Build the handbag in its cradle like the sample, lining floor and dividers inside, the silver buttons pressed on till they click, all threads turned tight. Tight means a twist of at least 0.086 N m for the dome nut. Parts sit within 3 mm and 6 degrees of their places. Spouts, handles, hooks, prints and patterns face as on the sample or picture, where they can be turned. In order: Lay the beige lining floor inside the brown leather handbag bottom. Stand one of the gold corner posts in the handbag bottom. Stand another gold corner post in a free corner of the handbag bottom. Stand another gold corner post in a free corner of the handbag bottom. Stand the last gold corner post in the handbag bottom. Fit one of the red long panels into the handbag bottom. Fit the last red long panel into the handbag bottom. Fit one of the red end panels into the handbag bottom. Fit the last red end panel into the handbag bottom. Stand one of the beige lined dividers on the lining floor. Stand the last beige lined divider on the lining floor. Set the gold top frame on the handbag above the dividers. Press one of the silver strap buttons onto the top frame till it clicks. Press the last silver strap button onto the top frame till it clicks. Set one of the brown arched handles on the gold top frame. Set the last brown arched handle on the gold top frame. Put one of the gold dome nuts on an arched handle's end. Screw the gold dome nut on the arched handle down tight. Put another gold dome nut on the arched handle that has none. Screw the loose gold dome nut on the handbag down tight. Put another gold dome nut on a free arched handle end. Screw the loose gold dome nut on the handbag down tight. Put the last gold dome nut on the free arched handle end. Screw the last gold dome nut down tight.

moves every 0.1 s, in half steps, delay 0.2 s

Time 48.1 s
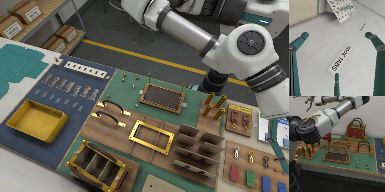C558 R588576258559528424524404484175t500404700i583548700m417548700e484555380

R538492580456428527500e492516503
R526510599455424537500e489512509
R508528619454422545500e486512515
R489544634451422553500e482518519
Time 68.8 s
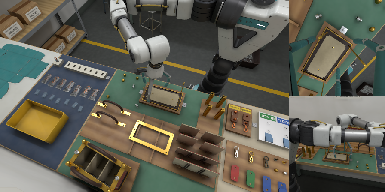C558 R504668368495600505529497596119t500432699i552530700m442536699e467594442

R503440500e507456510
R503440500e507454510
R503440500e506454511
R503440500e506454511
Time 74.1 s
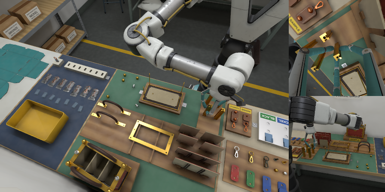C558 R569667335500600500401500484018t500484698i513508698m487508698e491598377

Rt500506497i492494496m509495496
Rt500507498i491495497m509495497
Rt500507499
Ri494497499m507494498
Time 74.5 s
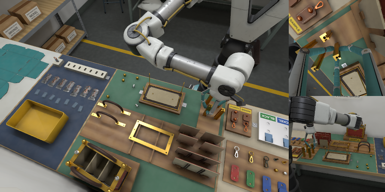C558 R569667335500600500401500484015t500485698i511506698m488507698e491598377

hold
Rm508493497
hold
hold
R501480501
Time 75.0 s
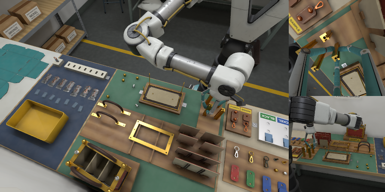C558 R569667335500600500401500484014t500486699i510506699m488508699e491598377

R499460501500506500500
R487434505499528501500t500506498i495498498m507492497
R472418510500556500500
R457404515500582500500
R446398518500600500500t500507498i494497498m509492497e456442536
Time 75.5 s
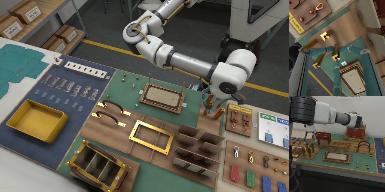C558 R569663335500600500401500488014t500486699i510506699m488507699e491596377

R441396520501610501500m509492496e452428537
R437398521501612501500e448412545
R434406521501614501500e451418553
R427416523501614501500e453432566
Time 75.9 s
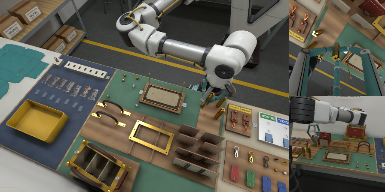C558 R560647337500600500407500536013t500486699i509506699m488507699e485588381

R419430526500614500500e455452581
R412444528500614500500e455464594
R401460531500614500500
R395472532501614501500
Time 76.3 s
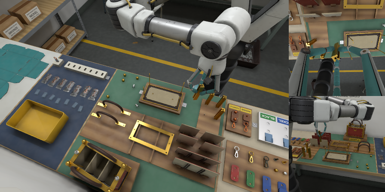C558 R547632341500600500453500588013t500486699i509506699m488507699e475575394

R390482535501614501500
R387488535501614501500
R387496535501614501500
R386502536501612501500
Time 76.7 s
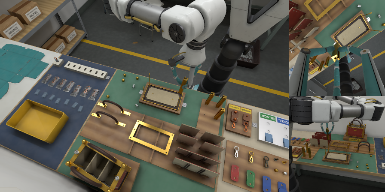C558 R532628346500600500506500600013t500486699i509506699m488507699e471573407

R387508535501612501500
R388514533499612501500t500508497i496498498m509491496
R394518533499606501500
R405522530500598503500
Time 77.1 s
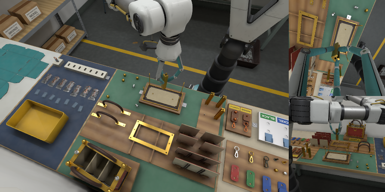C558 R511629352501600501569499572013t500486699i509506698m488507699e468571429

R425518523500578503500
R447514516500558503500
R469508510
R487502505500516500500
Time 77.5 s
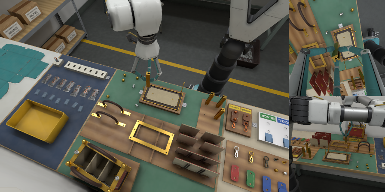C558 R497632356500600500595500532013t500486699i509506698m488507699e468571439

hold
hold
hold
R503498503497498500500
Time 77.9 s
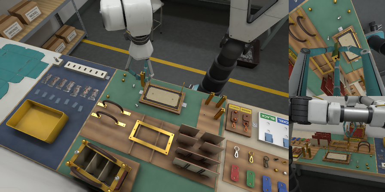C558 R493633357500600500598500518013t500486699i509506698m488507699e469571441

R503500506493496502500
R503502508490496502500t499507498i497498499
R503504508490494502500
R503504506492496500500
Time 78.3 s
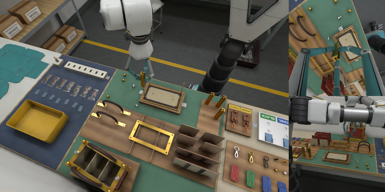C558 R493634357500600498598500519013t500486699i509506698m488507699e469571443

R503508503
R503508503
R503510503
R504508501
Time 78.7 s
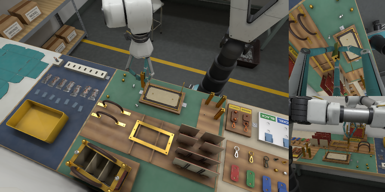C558 R493635358500600494598502521013t500486699i510506698m488507699e469570447

R503504500
hold
hold
hold
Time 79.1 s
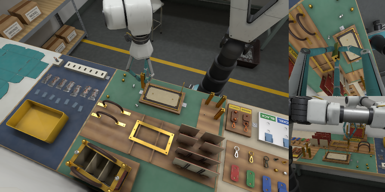C558 R493637358500600494598502521013t500486699i510506698m488507699e469571447

R504518501
R503542500
R503576500e502508510
R500598500
R501608501
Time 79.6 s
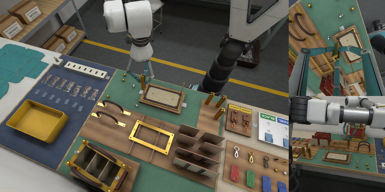C558 R493642358500600494598501521013t500486699i510506698m488507699e470572447

R503602503
R504580501
R504558501
R503532500499500501500
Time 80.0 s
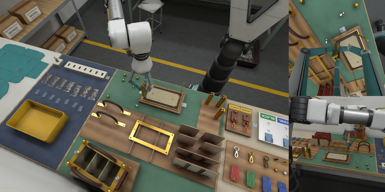C558 R493657358500600494598501521014t500486699i510506698m488507699e470574447

hold
R506504503
R507500504501500499500
hold
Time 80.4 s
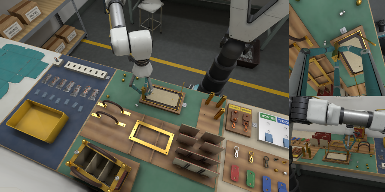C558 R493663358500600494598502521014t500486699i510506698m488507699e470576447

R506500503
hold
R504502501
R504502501
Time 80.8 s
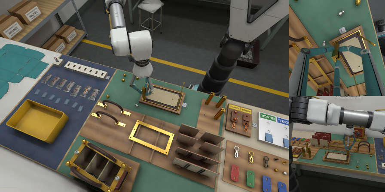C558 R493663358500600495598501521013t500486699i510506698m488507699e470576447

R503502500
R501500499
R499500499499500501500
Ri497499500
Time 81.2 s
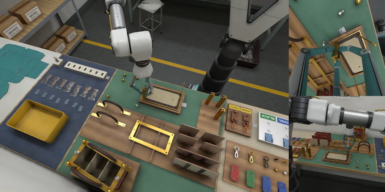C558 R493664358500600495598501521014t500486699i510506698m488507699e470577447

Rt500505499i498499500m507493497
Rt500502500i499500500m502498499
Rt500499500i500500499m499500500
Ri501500500m499500500
Rt500498500i502501500m499501500
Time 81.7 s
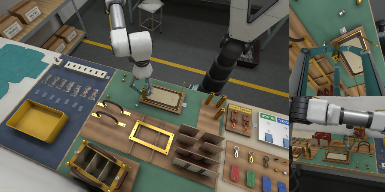C558 R493664358500600494598501521015t500485699i510506699m487508699e470577447

Rt500498500i503501500m498501500
Rt500495500i506503500m496502500
Rt500496500i506503500m496502500
hold
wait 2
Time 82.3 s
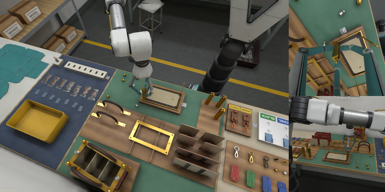C558 R493664358500600494598501521027t500480699i516509699m483510699e470577447

hold
R504480501
R504460501500498500500
R506428500500490500500
R511404497501482501500
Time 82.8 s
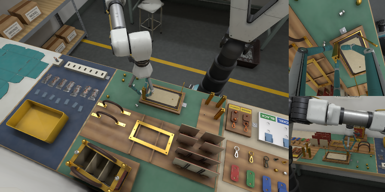C558 R493663358500600494598501521029t500479699i518510699m482511699e470577447

R529388492501472501500
R553386484503464503500
R585402475503460503500
R609426467503460503500e492498414
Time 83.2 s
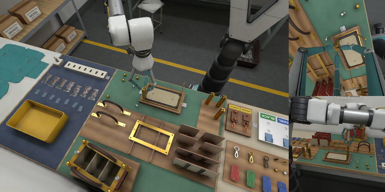C558 R495649357500600494595502531029t500479699i518510699m482511699e470574447

R627452462504460501500e494502394
R634468457504462501500
R638478459503464500500
R640480457501466501500
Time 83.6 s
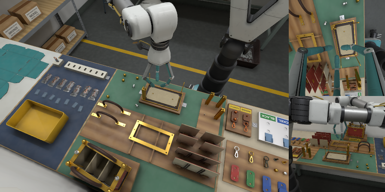C558 R511638352500600496586502551029t500479699i518510699m482511699e468573434

R638482459501466501500
R638482459501466501500
R640488457503466500500
R640494460503466500500e555506360
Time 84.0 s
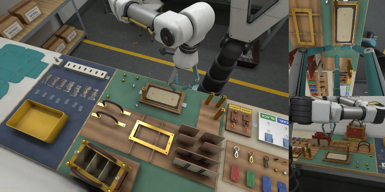C558 R533635345500600497575502567029t500479699i518510699m482511699e470575411

R638510459503464500500
R634524460503464500500
R630546462501464499500
R622560465501464499500
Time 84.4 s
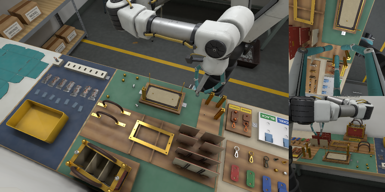C558 R557635337500600499558501581029t500479699i518510699m482511699e482577381

R609570470500466500500
R595570473500470500500
R574560478500478500500
R555544485500484500500
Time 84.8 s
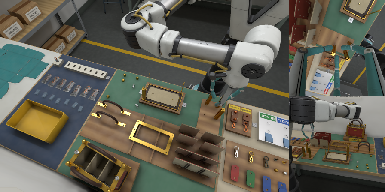C558 R573644332500600500544500590029t500479699i518510699m482511699e492582369

R534526490499490499500
R517512496
hold
hold
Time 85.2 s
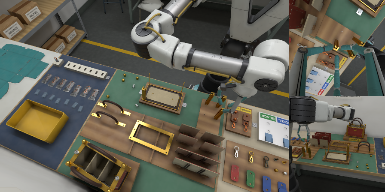C558 R582652330500600500535500594029t500479699i518510699m482511699e500587362

hold
R503514500
R503532500
R503558500
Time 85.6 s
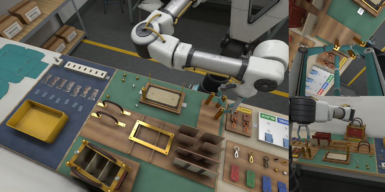C558 R582652330500600500535500594029t500479699i518510699m482511699e500587362

R504574501
R503572503
R501560501
R501536501
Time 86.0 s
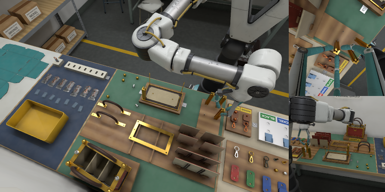C558 R582661330500600500535500594029t500479699i518510699m482511699e500591363

hold
hold
Rt500502500i499500500m502499500
Rt500508500i494497500m507496500
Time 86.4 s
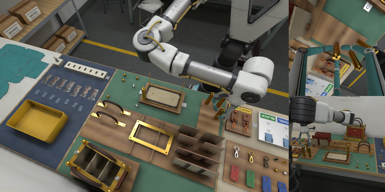C558 R582667330500600500535500594029t500479699i518510699m482511699e500595365

Rt500501500i499500500m501499500
Rt500504499i494496499m507496498
Rt500502500i499499500m502499500
Rt500504501i497498501m503498501
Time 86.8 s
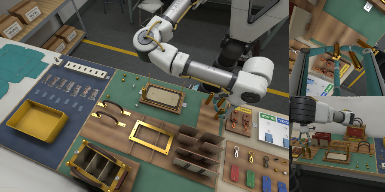C558 R582667330500600500535500594021t500483699i515509699m486508699e500595365

R503500500t500499500i498500500m501499500
Rt500503498i492496497m507496497
Rt500506497i490494495m510495495
Ri491495497
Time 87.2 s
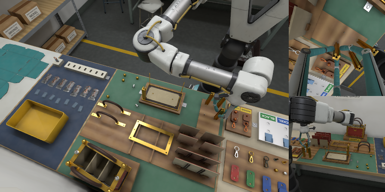C558 R582667330500600500535500594017t500485699i513508699m487507700e500595365

Rm509496497
Ri491497497
hold
hold
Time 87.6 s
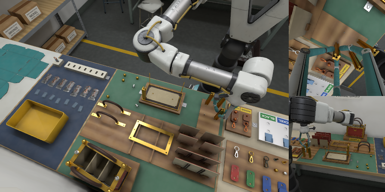C558 R582667330500600500535500594015t500486698i513506699m488506699e501595365

R501478501
R499460504500498500500
R478452515500488500500
R453456530500474500500
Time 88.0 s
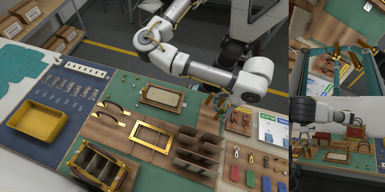C558 R582665330500600500535500594015t500486698i513507699m488506699e500594364

R428462543501462501500
R413466553501454501500
R408466556501450501500
R406466558500448500500
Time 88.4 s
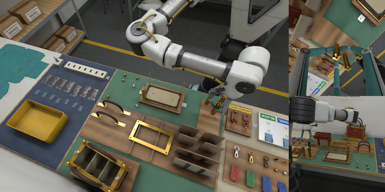C558 R572659335500600500518500598015t500486698i513507699m488506699e492589372

R406464558500448500500e425452605
R406462558500448500500
R406460558501448501500
R406460558501448501500
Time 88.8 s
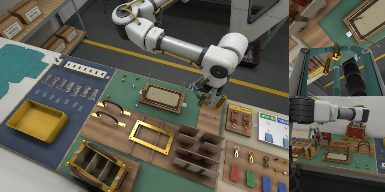C558 R559654343500600500493500600015t500486698i513507699m488506699e482584383

R408460556501446501500
R408460556501446501500i491497497m510497497
R408458556501448501500
R408458556500448500500
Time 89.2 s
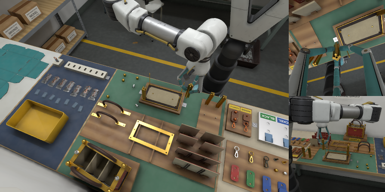C558 R541647353500600500461500592015t500486698i513507699m488506699e471575407

R408458556500448500500
R409458558500448500500
R408458559501448501500
R408458556501448501500
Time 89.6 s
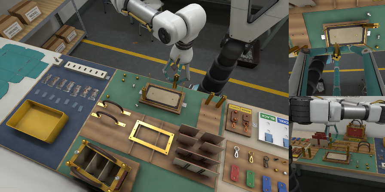C558 R528642361500600500440501580015t500487698i513507699m488506699e468571423

R408460556501446501500
R412462555500448500500
R419470550500450500500
R430476544500456500500
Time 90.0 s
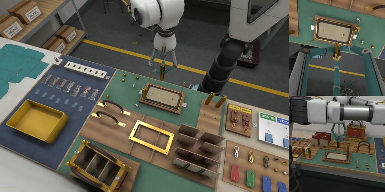C558 R511635372500600500417500556015t500487698i513507699m488506699e470566449

R449490532501464501500
R468500520501472501500t500504499i490497497
R486504509
hold
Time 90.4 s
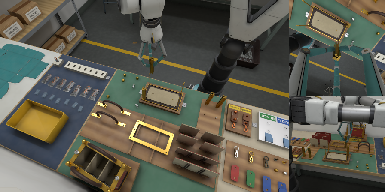C558 R502633377501600500408500539015t500487698i513507699m488506699e472565460

R501500501
hold
R504498501499500501500
hold
hold
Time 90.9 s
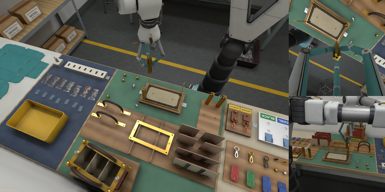C558 R500633378500600501406500534015t500487698i512508699m488506699e473565461

hold
R503500500500502500500
R501502501500504503500
R501506501500506503500
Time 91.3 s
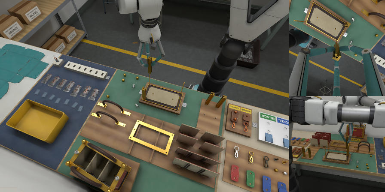C558 R500633378500600500406500534015t500487698i512508699m488506699e473565462

R503508503
R504510501499502501500
R504512501
R503510500
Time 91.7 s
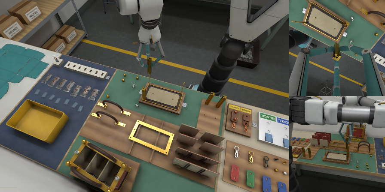C558 R500635378499600500407499536015t500487698i512508699m488506699e473565462

Rt500503499m511497496
hold
hold
hold
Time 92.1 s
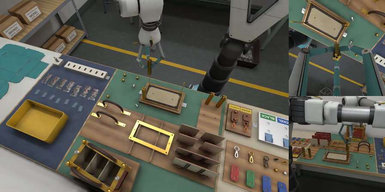C558 R500637378498600500407499536015t500487698i513508699m488506699e473565462

R504518501
R504542501
R503576503
R503598503
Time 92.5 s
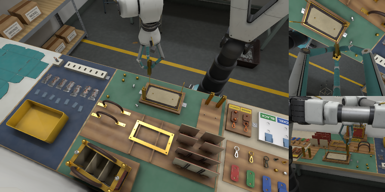C558 R500638378498600500407499536015t500487698i513508699m488506699e473565462

R503606503
R503602503
R503580500
R504558501
